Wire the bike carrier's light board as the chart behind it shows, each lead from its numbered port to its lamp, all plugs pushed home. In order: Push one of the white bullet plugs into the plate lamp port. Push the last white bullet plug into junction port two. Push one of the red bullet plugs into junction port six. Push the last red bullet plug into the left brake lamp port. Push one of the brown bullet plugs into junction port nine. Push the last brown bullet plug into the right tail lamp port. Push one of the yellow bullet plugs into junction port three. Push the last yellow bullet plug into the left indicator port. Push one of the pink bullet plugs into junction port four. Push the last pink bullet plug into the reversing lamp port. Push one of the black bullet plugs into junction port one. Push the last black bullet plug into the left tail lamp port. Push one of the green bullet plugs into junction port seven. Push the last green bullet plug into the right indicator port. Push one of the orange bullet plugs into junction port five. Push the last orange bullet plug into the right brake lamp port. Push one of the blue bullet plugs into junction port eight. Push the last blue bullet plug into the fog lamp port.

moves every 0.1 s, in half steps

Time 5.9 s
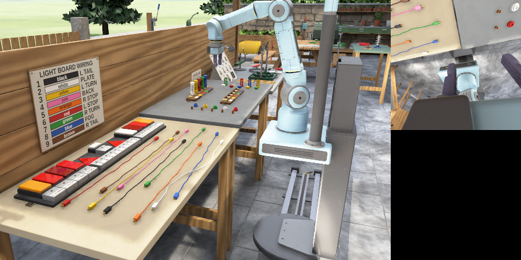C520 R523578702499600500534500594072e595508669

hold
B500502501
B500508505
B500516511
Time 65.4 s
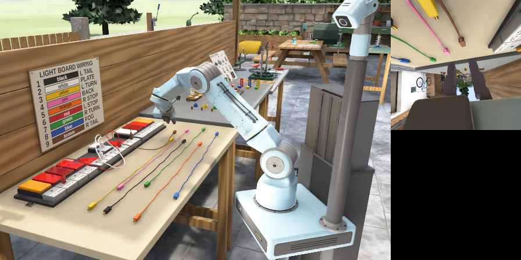C520 R469642660520577561405500531022e508568574

R501542515522474494500
R500534510513484496500
R501516504506492499500
R500506500
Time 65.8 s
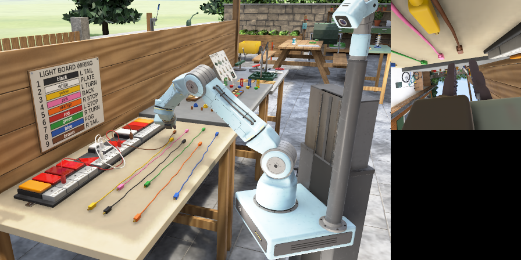C520 R469648662515571569402500521022e504570571

hold
hold
R500508508
R503516517
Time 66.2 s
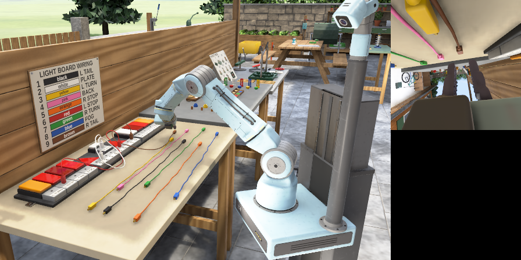C520 R469649663515571569402500521022e504570571

R505526525
R506528530502502500500
R506530530
R505526525
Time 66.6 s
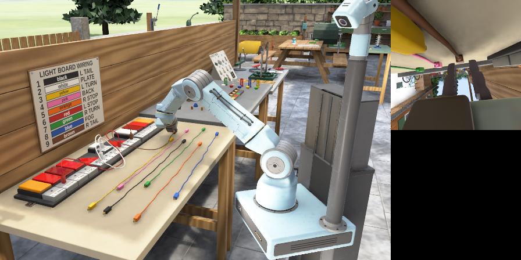C520 R471655669515570569402500522022e502575576

R504518519
R502510511500500500478
R497504504
R496502501
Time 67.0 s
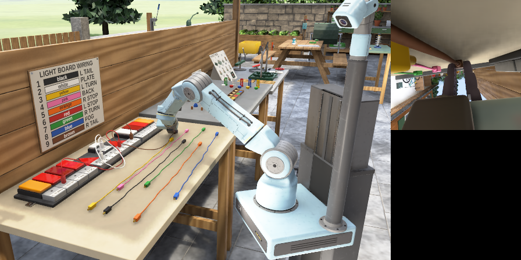C520 R471657671515570569402500522012e501578578

hold
hold
hold
hold
hold
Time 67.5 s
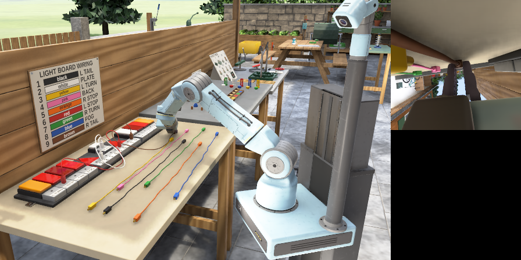C520 R470657671515570569402500522012e501578578

R500490498494506501500
R499478496489514504500
R501466496482524507500
R499460494474532509500
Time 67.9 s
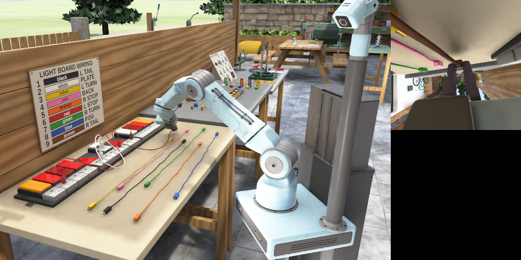C520 R470651670521578559406499534012e504577581

R498458491469538514500
R495460485470540517500
R492464476470538519500
R491462472471540521500
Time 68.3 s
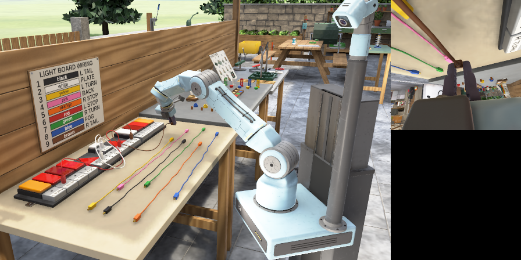C520 R469643666523591533420499560012e509577589

R492464470473540521500
R488466465475540524500
R487468465477538526500
R482468468478538528500
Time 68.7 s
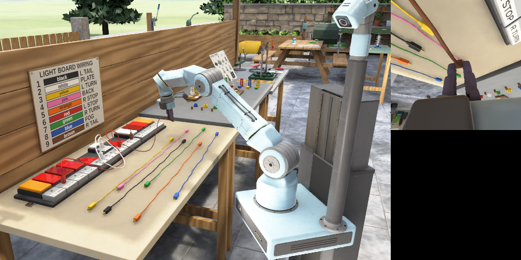C520 R467635659512599510441499581012e512576592

R475472471480540529500
R468474475484540531500
R461476482488538532500
R454480487488540532500
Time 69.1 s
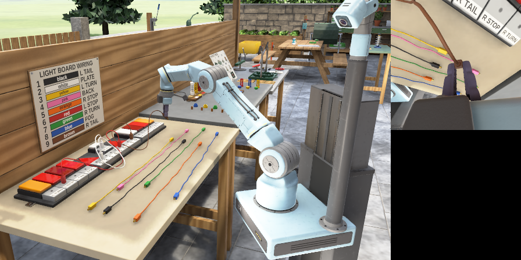C520 R459629654490599497467499594012e516573593

R446486494490540533500
R439490500493540535500
R436496502497538536500
R436504504499538535500
